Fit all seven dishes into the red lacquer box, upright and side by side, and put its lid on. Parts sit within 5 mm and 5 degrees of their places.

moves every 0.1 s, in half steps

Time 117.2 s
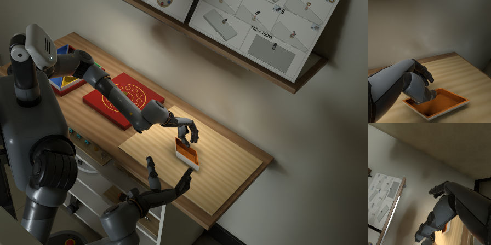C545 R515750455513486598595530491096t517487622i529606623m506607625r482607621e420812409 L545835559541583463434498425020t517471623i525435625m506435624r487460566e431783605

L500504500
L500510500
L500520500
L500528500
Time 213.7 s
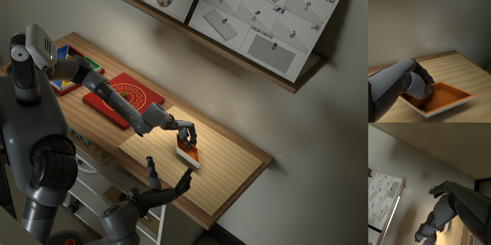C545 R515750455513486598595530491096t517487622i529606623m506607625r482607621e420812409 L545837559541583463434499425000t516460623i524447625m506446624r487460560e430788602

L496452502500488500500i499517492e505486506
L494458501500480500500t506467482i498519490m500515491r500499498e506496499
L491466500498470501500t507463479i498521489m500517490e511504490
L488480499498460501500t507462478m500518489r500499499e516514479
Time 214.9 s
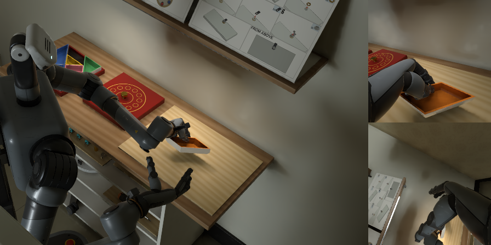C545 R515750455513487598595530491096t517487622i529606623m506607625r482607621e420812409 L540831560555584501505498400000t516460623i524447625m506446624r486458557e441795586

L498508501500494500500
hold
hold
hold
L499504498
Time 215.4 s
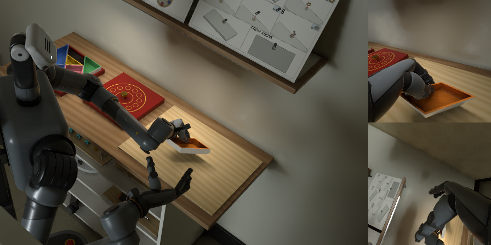C545 R515750455513486598595530491096t517487622i529606623m506607625r482607621e420812409 L540832561555584502507498400000t516460623i524447625m506446624r486458557e441795585

L500512500501498497500
L500522500503498496500
L500528500505498496500
L500534500504496494500t508462478i498522489r500499500
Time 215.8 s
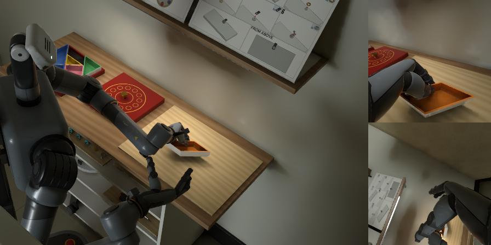C545 R515750455513486598595530491096t517487622i529606623m506607625r482607621e420812409 L540837561557582505509500400000t516460623i524447625m506446624r486458557e441797584

L500534500504496494500
L499530498e501504493
L500522500
L500512500
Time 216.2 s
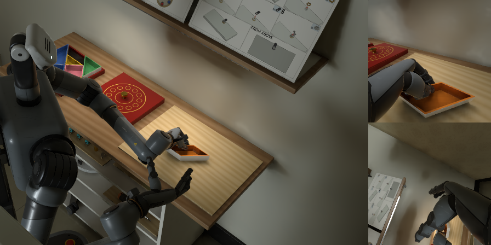C545 R515750455513487598595530491096t517487622i529606623m506607625r482607621e420812409 L540843561559581507510501401000t516460623i524447625m506446624r486457557e441798582

L498506501
L498504501
hold
L500504500
hold
Lt506470485i499517492m500514492
L500500500t502489497i500506498m500505498
L500496500t500501500i500499500m500499500
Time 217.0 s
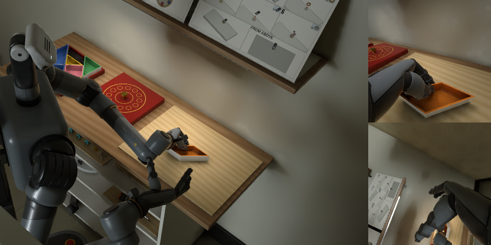C545 R515750455513486598595530491096t517487622i529606623m506607625r482607621e420812409 L540843561558581507510501400000t516461623i524447625m506446624r486457556e441798582

L500494500t500501500i500499500m500499500
Lt500501500i500498500m500498500
Lt500501500i500498500m500498500
Lt500505499i501493499m500494499r500501501
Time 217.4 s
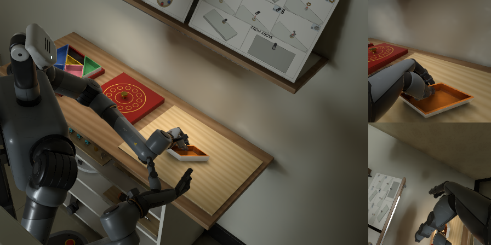C545 R515750455513486598595530491096t517487622i529606623m506607625r482607621e420812409 L540843561559581507510501400003t516463624i524444625m506444624r486457556e441798582

Lt501508500i501491500m500491500r500501505
L500496500i501492500m500493500r500501505
L500484500r500501505
L498470501r500501505
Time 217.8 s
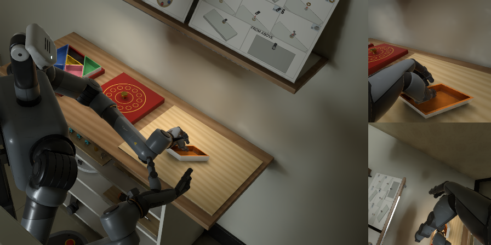C545 R515750455513486598595530491096t517487622i529606623m506607625r482607621e420812409 L540841561559581507510501400019t517471624i525435625m506435624r487458562e441798582

L498466501497502504500r500501504
L500468500495502504500r500501503
L500476500495504504500
L500484500495504504500e503490512
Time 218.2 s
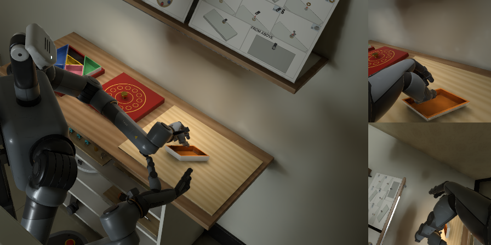C545 R515750455513486598595530491096t517487622i529606623m506607625r482607621e420812409 L540835561557582504508499400020t517471624i525435625m506435624r487460566e441797584

L500496500497502504500
L500502500499502503500
L499504498
hold
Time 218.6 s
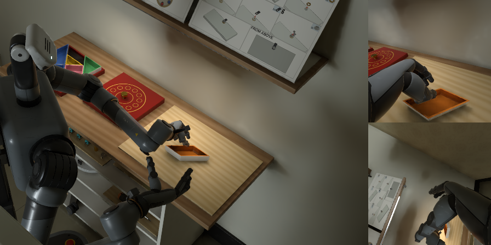C545 R515750455513486598595530491096t517487622i529606623m506607625r482607621e420812409 L540835561555583502507498400020t517471624i525435625m506435624r487460566e441796585

hold
hold
L500506500
L500512500
L500520500
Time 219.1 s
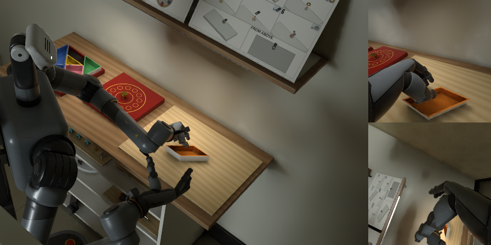C545 R515750455513486598595530491096t517487622i529606623m506607625r482607621e420812409 L540836560555583502506498400020t517471624i525435625m506435624r487460566e441796585

L501526502
L501530502
L502530499
L500522500
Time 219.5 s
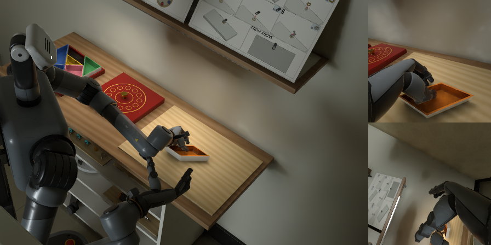C545 R515750455513487598595530491096t517487622i529606623m506607625r482607621e420812409 L540843561555584502507498400020t517471624i525435625m506435624r487460566e441798583

L500514500
L500508500
Lr500500501
hold
Lr500500502
Lt500497500i500503500m500502501
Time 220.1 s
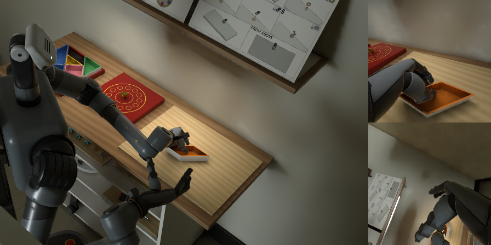C545 R515750455513486598595530491096t517487622i529606623m506607625r482607621e420812409 L540843561555584502506498400020t517471624i525435625m506435624r487460566e441798583

Lt500495500i499506500m500504501r500500501
L500504500502500499500t500495500m500504500
Lt500495500i499506500m500506500
Lt500495500i499506500m500506500
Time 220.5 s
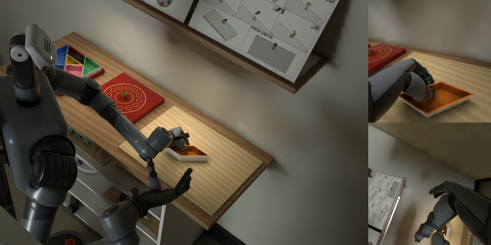C545 R515750455513486598595530491096t517487622i529606623m506607625r482607621e420812409 L540843561555584502506499400009t517466624i525441625m506440625r487460566e441798583

Lt500495500i499506500m500505500
Lt500495500i499506500m500506500
Lt500495500i500502500m500505500
Lt502486494i499509496m500507496r500500499
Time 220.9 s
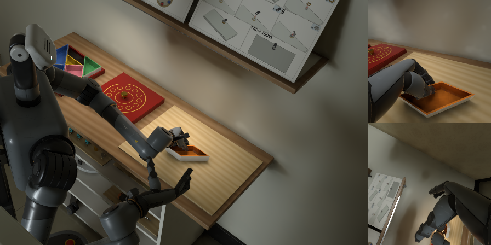C545 R515750455513486598595530491096t517487622i529606623m506607625r482607621e420812409 L540843561555584503507499400000t517462624i524445626m506445626r487460566e441798583

Lt504471486i499517492m500513492r500500497
Lt506461476i498522488m500519487
L499498498m500517489r500500497
L497488499t507461478i498522489m500518489r500500497
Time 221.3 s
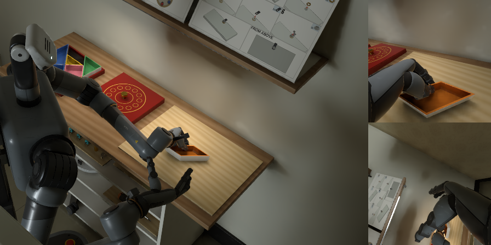C545 R515750455513486598595530491096t517487622i529606623m506607625r482607621e420812409 L540844561555584502506499400000t516460623i524447625m506447624r487460563e441798583

L500474500t506464480i498521490m500517490e503490510
L501462502t505471485i499518492m500514492r500500497e506484513
L500454500500506500500t505472487i499517493m500513493
L503452501500512500500t506468484i498519492m500515492r500499497
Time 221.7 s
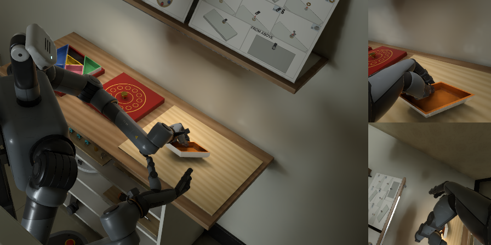C545 R515750455513486598595530491096t517487622i529606623m506607625r482607621e420812409 L540836561555583501505499400000t516460623i524446625m506446624r487460559e441796585

L504458500498520501500t506465481i498521490m500517490
L507466501498528501500t507461477i498523488m500519488
L508478503500538500500r500499499
L510490502499548498500e472476549
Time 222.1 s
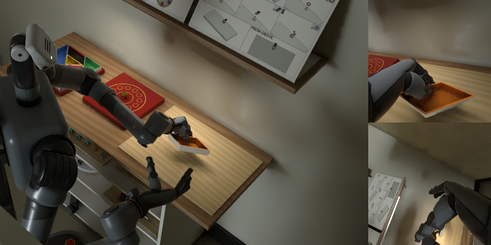C545 R515750455513486598595530491096t517487622i529606623m506607625r482607621e420812409 L542829560554584490484498401000t516460623i524447625m506447624r487458557e438792592

L512496501499552498500r500499499e471472550
L512498501500552500500e472474542
L511502499498548501500e476478534
L511506499497540499500e482480527
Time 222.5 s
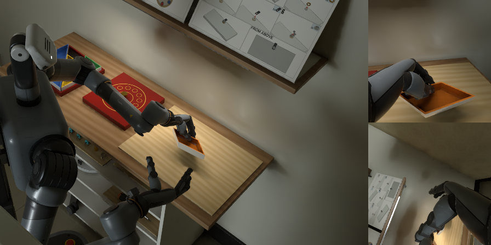C545 R515750455513486598595530491096t517487622i529606623m506607625r482607621e420812409 L544829560546584470449498414000t516460623i524447625m506447624r486457556e432787601

L509510500499532498500
L505510502500522500500
L503508501498512501500
L500508500498506501500
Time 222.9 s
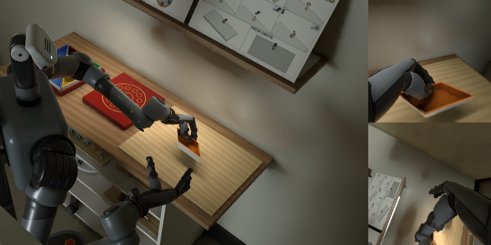C545 R515750455513487598595530491096t517487622i529606623m506607625r482607621e420812409 L545831559541583462435498424000t516460623i524447625m506446624r486457556e431785604

hold
hold
hold
L500504500499498498500
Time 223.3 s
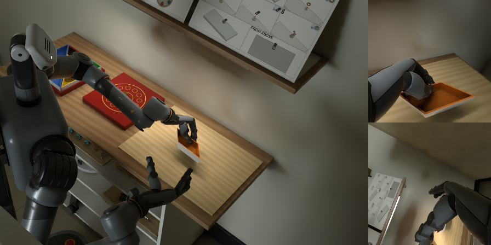C545 R515750455513487598595530491096t517487622i529606623m506607625r482607621e420812409 L545832559540583462434497425000t516460623i524447625m506446624r486457556e430785604

L500512500501498497500
L499522498500498496500
L499530498501498493500
L499536498501496493500
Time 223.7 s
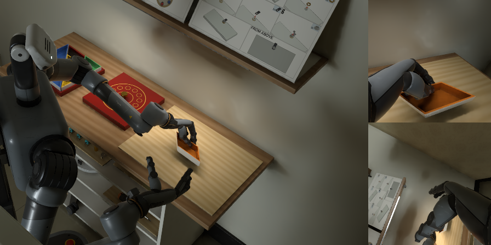C545 R515750455513487598595530491096t517487622i529606623m506607625r482607621e420812409 L545837559544582463435501424000t516460623i524447625m506446624r486457556e429789602

L499534498499496494500
L500530500500498496500
L500522500t508462478m500518489e499506494
L499514498e501502497
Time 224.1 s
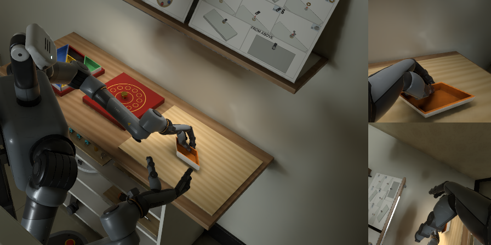C545 R515750455513487598595530491096t517487622i529606623m506607625r482607621e420812409 L546843559547581464436502423000t516460623i524447625m506447624r486457556e428792599

L500506500e500502500
Le500502500
hold
hold
L498498501t504479491i499512495m500510495
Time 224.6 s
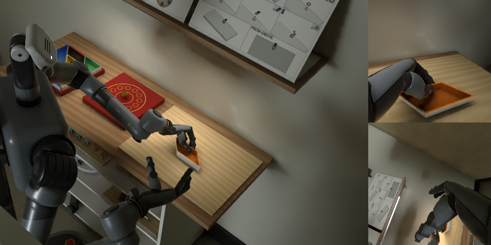C545 R515750455513486598595530491096t517487622i529606623m506607625r482607621e420812409 L546843559547581464436502423000t516460623i524447625m506447624r486457556e428793599

L500496500t499500500i500501500m500501500
L500494500t500501500i500499500m500499500
Lt500501500i500499500m500498500
Lt500501499i500498499m500498499
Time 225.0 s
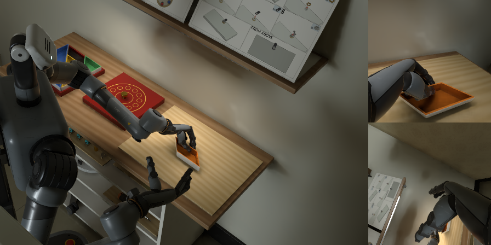C545 R515750455513486598595530491096t517487622i529606623m506607625r482607621e420812409 L546843559547581464436502423002t516463624i524445625m506444625r486457556e428792600

Lt500501499i500497499m500498499
Lt501508500i501488500m500492500r500501504
L501496502i501489500m500492501r500501505
L500484500i501494500r500501505
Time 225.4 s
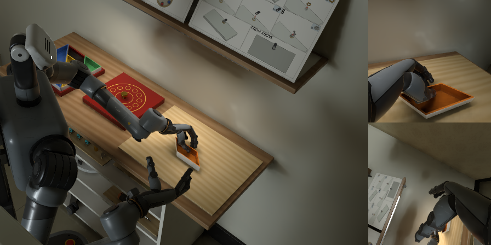C545 R515750455513486598595530491096t517487622i529606623m506607625r482607621e420812409 L546842559547581464436502423018t517470623i525435625m506437625r487458560e428792600

L500470500m500497500r500501506
L500464500499502503500r500501505
L498468501499504507500r500501504
L498476501499504507500e511474513
